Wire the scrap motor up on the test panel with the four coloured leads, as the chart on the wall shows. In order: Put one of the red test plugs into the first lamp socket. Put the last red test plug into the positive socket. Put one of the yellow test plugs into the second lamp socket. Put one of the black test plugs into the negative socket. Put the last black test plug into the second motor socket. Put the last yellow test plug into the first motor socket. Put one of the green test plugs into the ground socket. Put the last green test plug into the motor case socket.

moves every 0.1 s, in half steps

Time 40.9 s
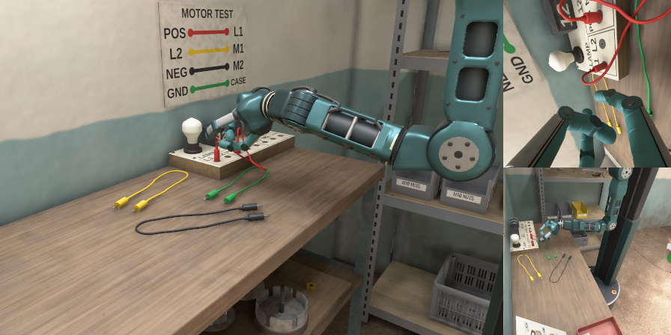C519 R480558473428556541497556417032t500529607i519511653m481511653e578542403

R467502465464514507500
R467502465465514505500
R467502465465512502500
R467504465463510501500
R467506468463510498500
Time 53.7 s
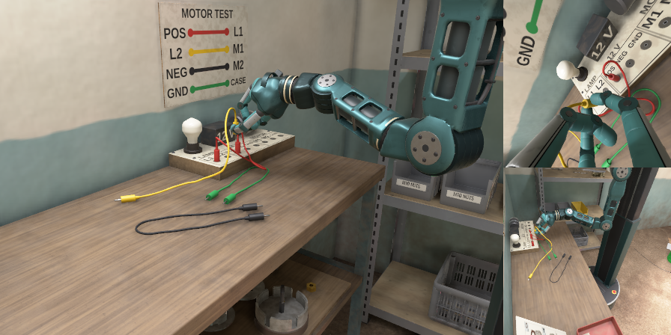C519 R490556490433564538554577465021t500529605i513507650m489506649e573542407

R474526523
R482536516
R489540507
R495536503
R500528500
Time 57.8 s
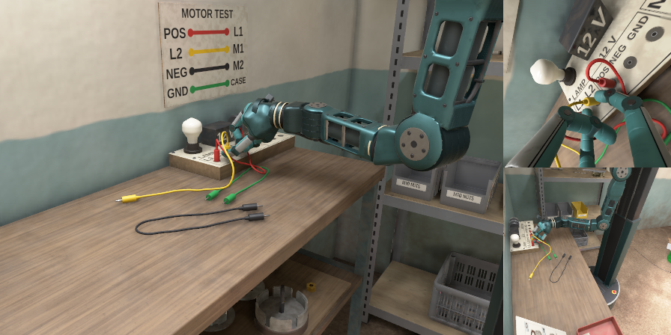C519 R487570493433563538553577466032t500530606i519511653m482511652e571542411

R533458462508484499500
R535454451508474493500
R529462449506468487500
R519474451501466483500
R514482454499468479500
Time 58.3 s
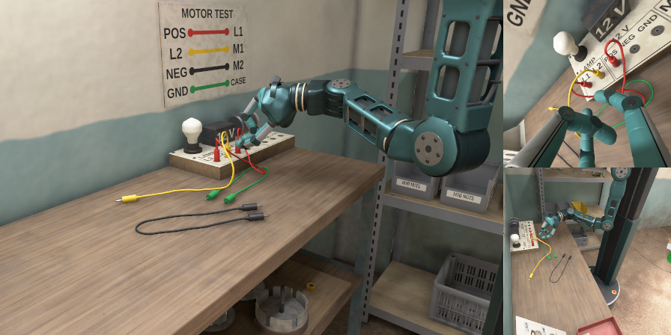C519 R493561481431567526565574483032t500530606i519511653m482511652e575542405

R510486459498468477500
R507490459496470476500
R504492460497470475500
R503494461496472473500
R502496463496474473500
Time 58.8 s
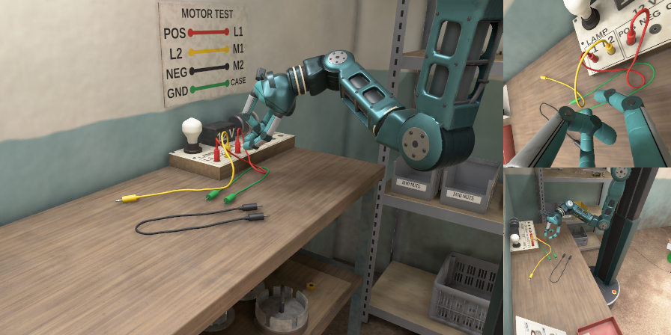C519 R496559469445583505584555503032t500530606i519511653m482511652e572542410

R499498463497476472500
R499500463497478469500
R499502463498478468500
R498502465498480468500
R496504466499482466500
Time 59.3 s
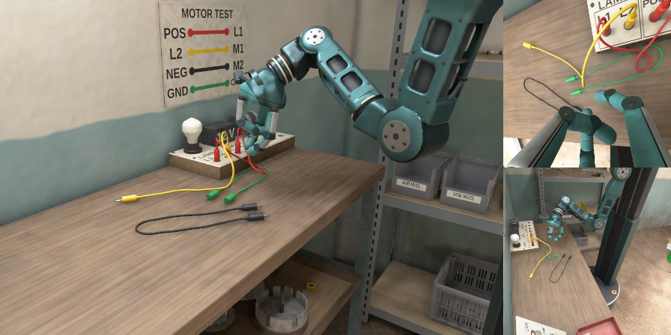C519 R496559459471596496594529520032t500529606i519511653m482511652e566541418

R496506466502484466500
R495506468503486464500
R495508468503488464500
R495508468505490465500
R494510469508492465500
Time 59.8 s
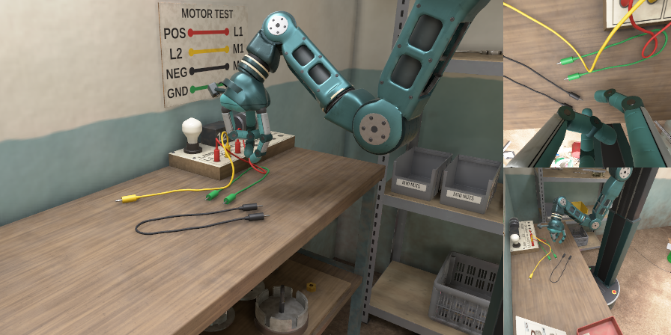C519 R496562450504600498595497531032t500530606i519511653m482511652e555538421

R494512469509494464500
R494514469509494464500
R494518469512498466500
R495520468516502467500
R495524468518502468500
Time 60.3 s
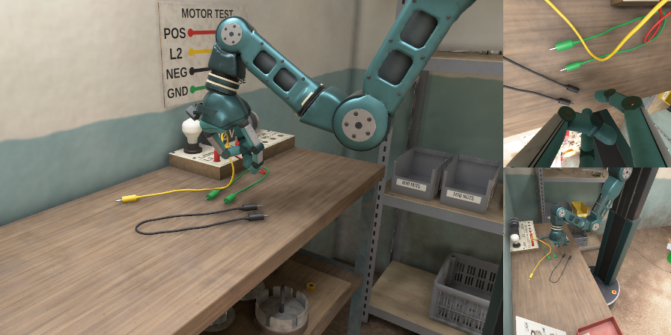C519 R496566442536593510588463530032t500530606i519511653m482511652e545536419

R494528469516504467500
R493532474512506466500
R494534479509506466500
R495538483507504475500
R496538489507502485500
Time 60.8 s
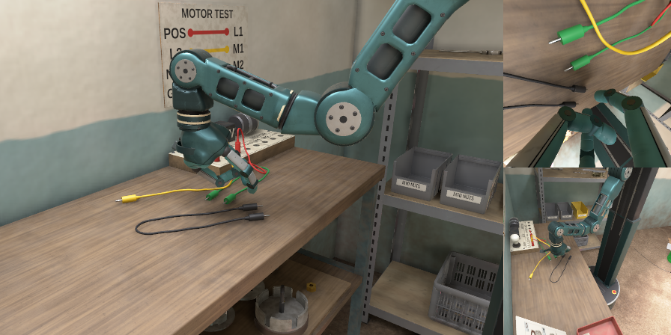C519 R495575436561578517574437522032t500529606i519511653m482511652e536532415

R499524494
R501508498
hold
hold
R497514500
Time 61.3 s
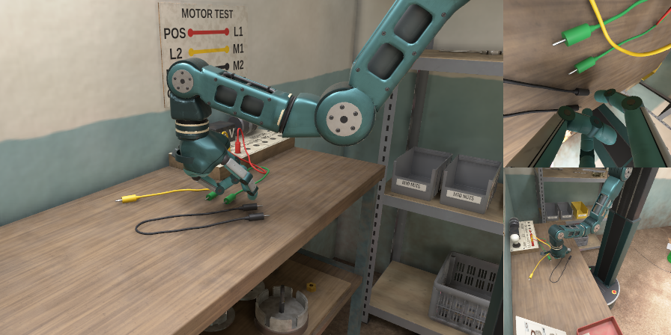C519 R495577436562577517574436521032t500530606i519511653m482511652e536532414

R497526500500502500500
R498530499
R500526500
R500520500
R500514500
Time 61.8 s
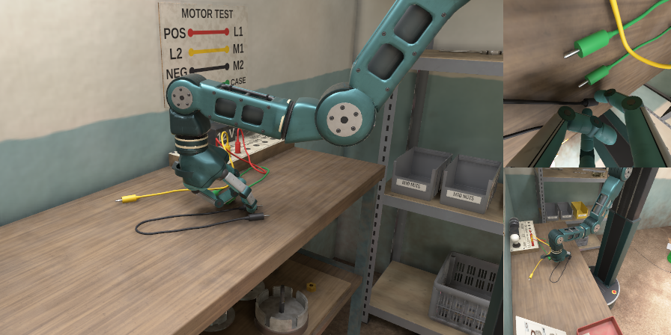C519 R495584436562577517574436520032t500530606i519511653m482511652e536532414

hold
hold
hold
hold
Ri486492496m515491495
Ri481489489m519489489
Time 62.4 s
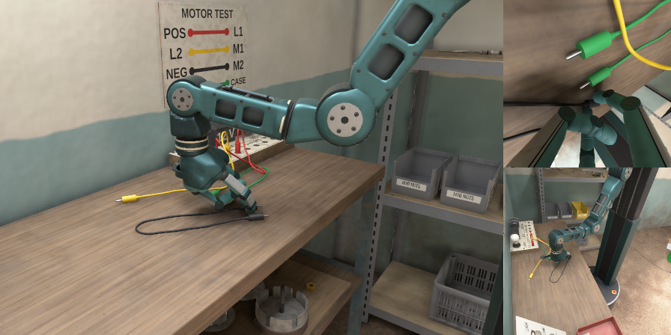C519 R495584436562577517574436520024t500530606i514508652m487507651e536533414

Ri481489488m519489488
Ri481489487m518489487
Rm518490487
Ri482489487
hold
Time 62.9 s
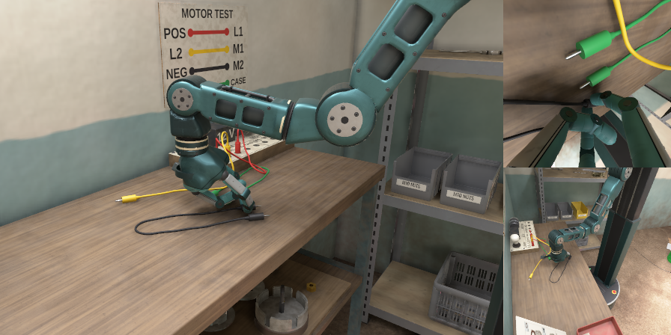C519 R495584436562577517574436520021t500529606i512507650m489506649e536533414

Rt500500498
Rt500500499
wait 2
R513488506
R528474513502502501500
R544460525498504509500
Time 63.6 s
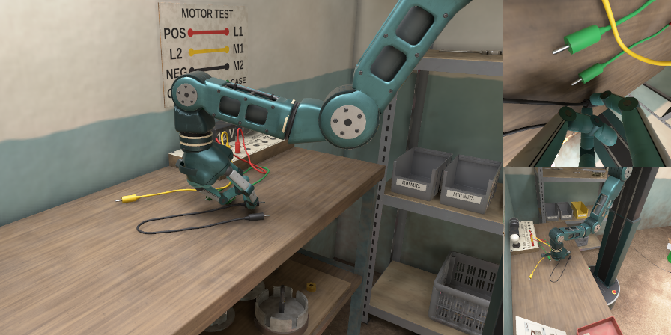C519 R498582437562577517574436520021t500530605i512507650m489506649e539534414

R552450537495504516500
R553452546495506525500
R546458545496508530500
R540462546495510532500
R536464547494510533500
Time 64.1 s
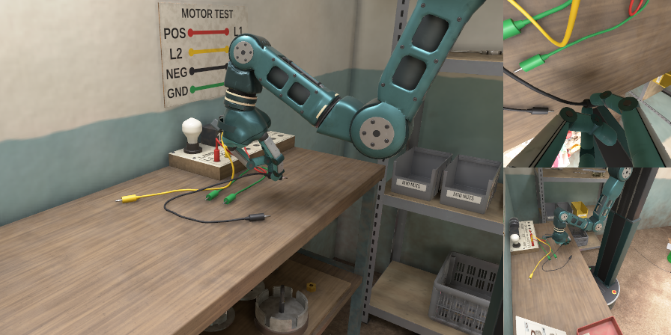C519 R510570448542590510589457517021t500530605i512507650m489506649e553539417

R531468551492510532500
R530470552490512531500
R527474550492514532500
R525478546495514532500
R522482543498516532500
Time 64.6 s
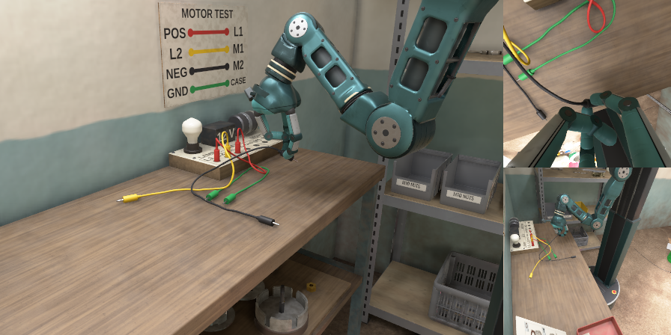C519 R517563461513599500599487508021t500530605i512507650m489506649e562540420

R518482541499518530500
R516482541500518531500
R514482543500518531500
R514484543503518531500
R513486544504518529500
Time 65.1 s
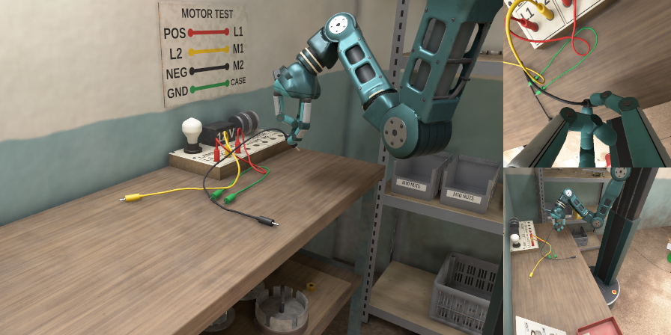C519 R520558472483599500598517492021t500530605i512507650m489506649e568541420

R512486543507520529500
R509488543509522528500
R506488543510522529500
R505488545511522527500
R502490545513522526500
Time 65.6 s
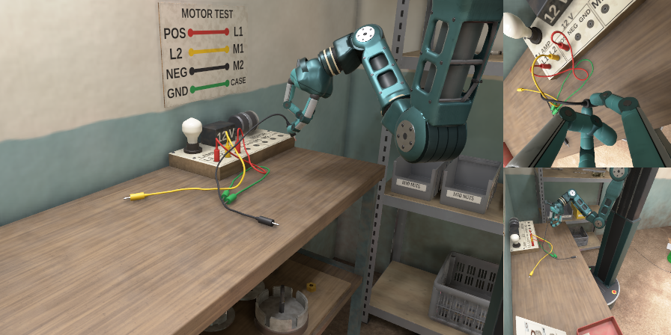C519 R521555484459590513587543476021t500530605i512507650m489506649e573542416

R498492544514522527500
R493494543514522527500
R488494544514522524500
R482498542514524524500
R473500540513524526500
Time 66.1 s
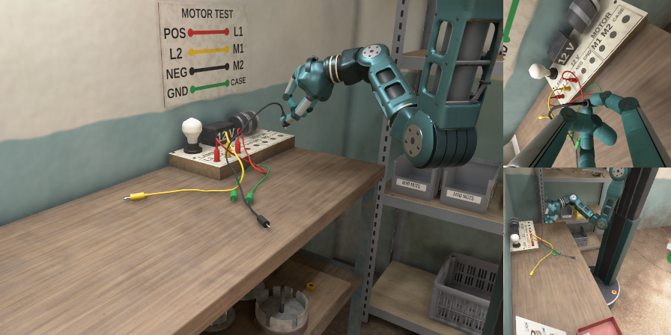C519 R518552497444576533568565466021t500530605i512507650m489506649e574542411

R458506536511522524500
R446512528508520522500
R443514516505512517500
R452514505
R472508500
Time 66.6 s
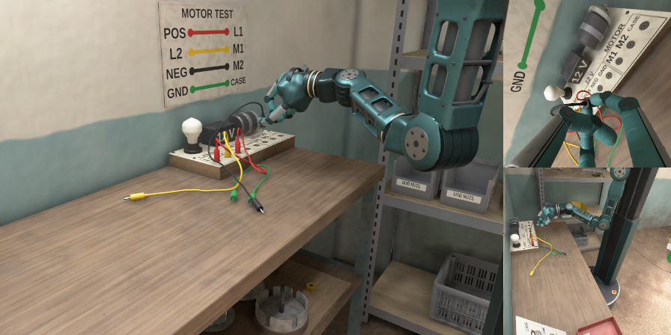C519 R506555503438564545552577462021t500530605i512507650m489506649e573542410

hold
hold
hold
R492498507500500503500
R485500516
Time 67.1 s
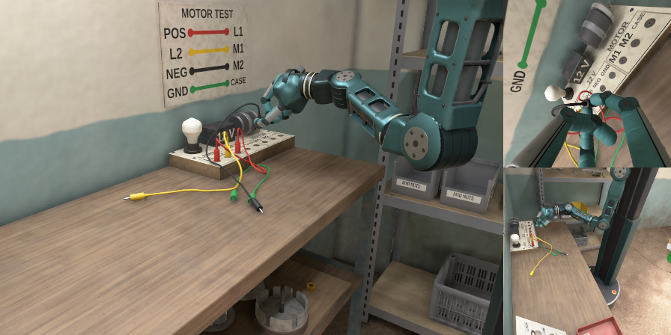C519 R504555503438564545552577462021t500529605i512507650m489506649e573542410

R477506525
R473514530
R476524527
R482534519
R491540508
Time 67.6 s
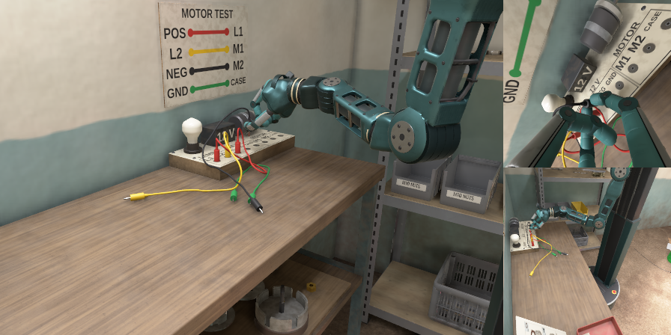C519 R498560510437563545551577462021t500530605i512507650m489506649e570541417

R496538502
R500530500
R500520500
R500516500
R500516500
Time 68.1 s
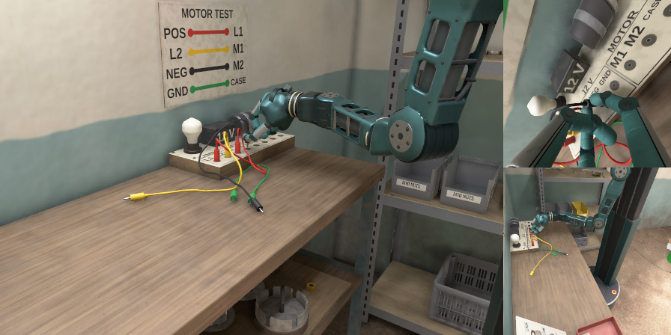C519 R497568511437563545551578462021t500530605i512507650m489506649e569541417

R500518500
R500518500
R500522500
R500524500
R500524500
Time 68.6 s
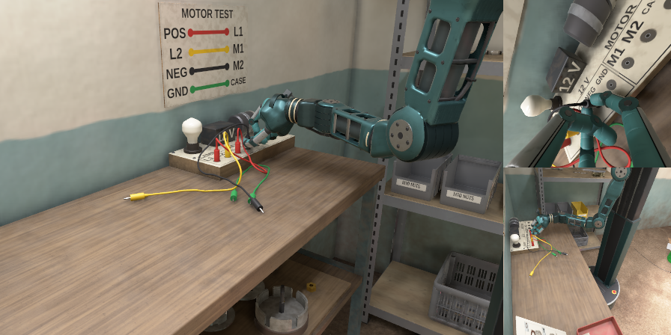C519 R497571511437562546550578463021t500530605i512507649m489506649e569541418

R500526500
R500528500t500500501
R500530500t500500499
hold
R500518500
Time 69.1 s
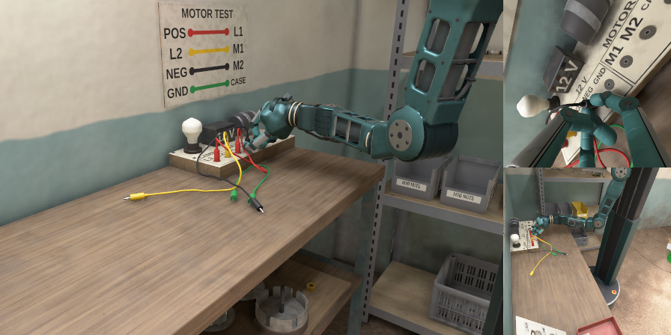C519 R497572511436562546550578463021t500529605i512507649m489507649e569541418

R500510500
R500502500t500500501
R500496500
R501492498
R501492498
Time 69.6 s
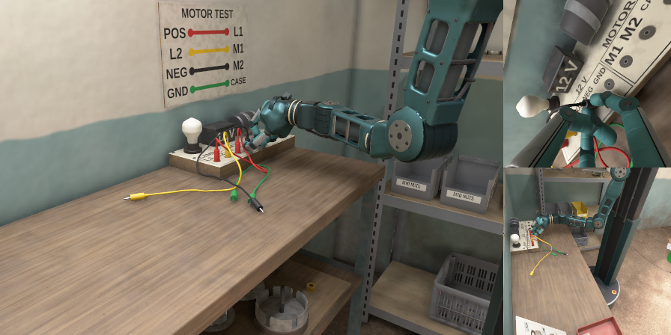C519 R497572511437563545551577462021t500530605i512507649m489507649e569541418

R500492500
hold
R500494500502500501500
Rt500500499
hold
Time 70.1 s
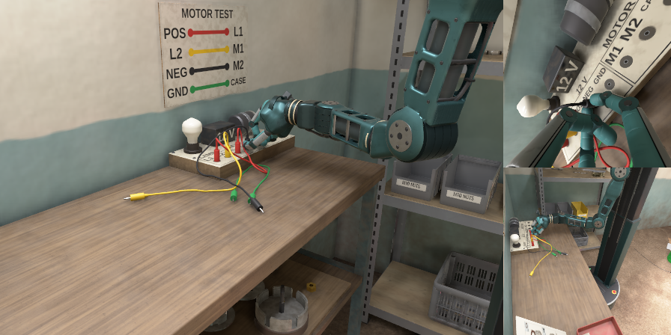C519 R497572511437563545551577462021t500530606i512507649m489507649e569541418

Ri499499497m502499497
Rt500500501i509505498m491505498
Rm491505498
Rt500500502i509505498m491505498
Rt500500501i505503502m493504502
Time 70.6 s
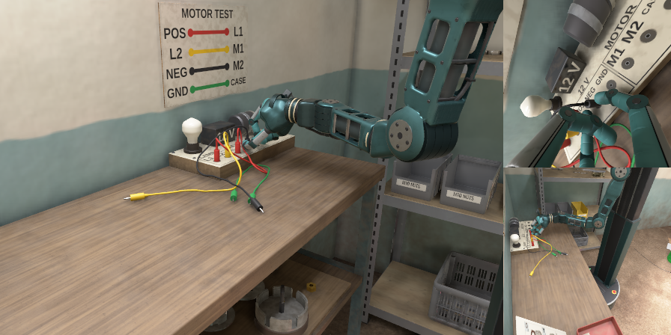C519 R497571511437563546550578463033t500530606i520511647m481511647e569541418

R501504498i500500504m498501504
Ri496498503m503498503
Ri497498503m504498503
Ri498499502m503499502
hold
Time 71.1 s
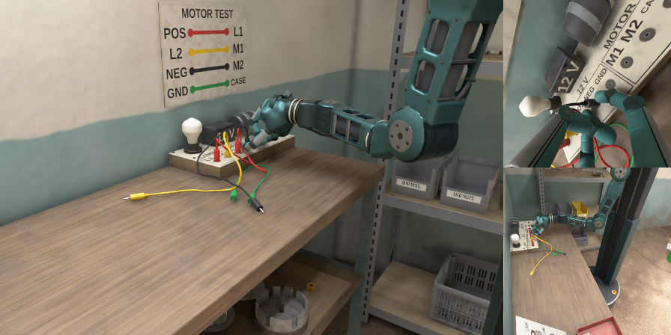C519 R498571511437563546551578463033t500530606i519511651m481511651e569541418

hold
Rm500500501
hold
R501498498
R509486489504500501500
R518476481507500501500
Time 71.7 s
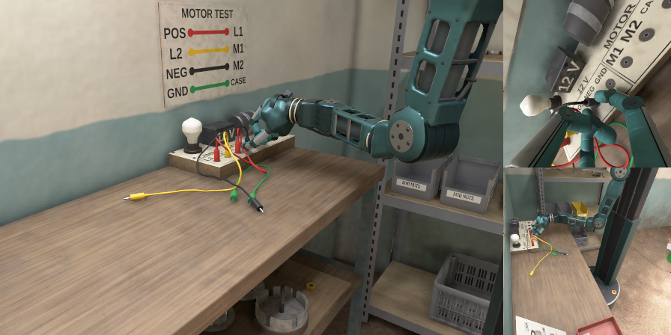C519 R498570510437562546550578463033t500530606i519511652m481511653e570541416

R519474477518496494500
R516476474527492486500
R510480475529490480500
R508486478530490478500
R506490479530488478500
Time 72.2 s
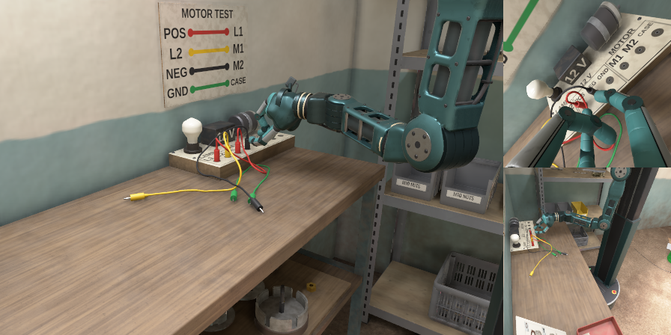C519 R502564504441559556562577485033t500530606i519511652m481511653e574542408

R505490481530488478500
R505490481529490477500
R505492481529490477500
R504494480529488480500
R502494481529488480500
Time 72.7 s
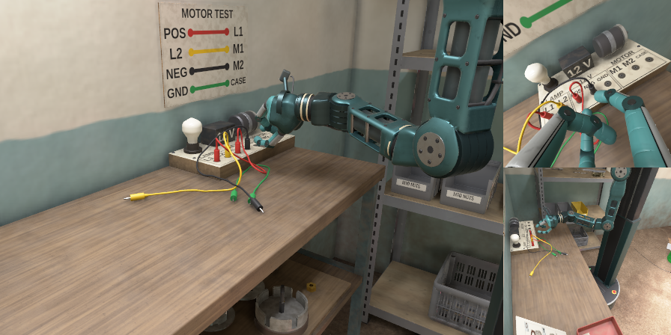C519 R504562499447553566577563512033t500530607i519511652m481511653e576542403

R502494481530488478500
R502496481529488477500
R503496484528488479500
R503496484529488480500
R502496481529488480500
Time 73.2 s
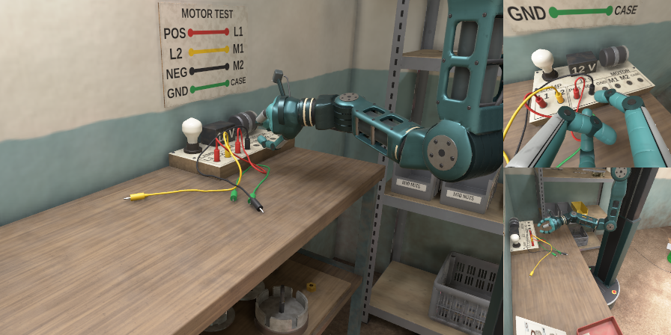C519 R505560494449544574585540535033t500530606i519511652m481511653e578542399

R502496481529488480500
R501498483529486480500
R501498483529486480500
R501498483529486480500
R501498483529486480500
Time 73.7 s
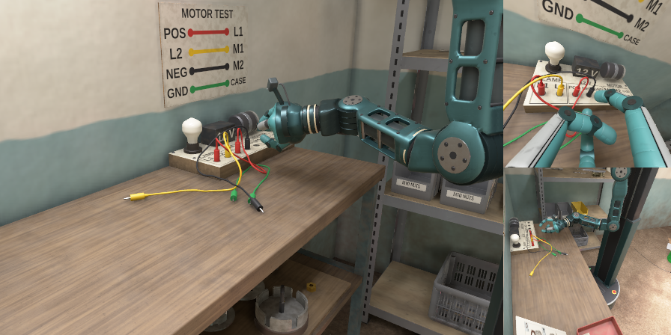C519 R505559489447533578584511552033t500530606i519511652m481511653e580542395

R501500483529486480500
R501500483529484480500
R501500486531484481500
R501500486529484483500
R500500484528484481500
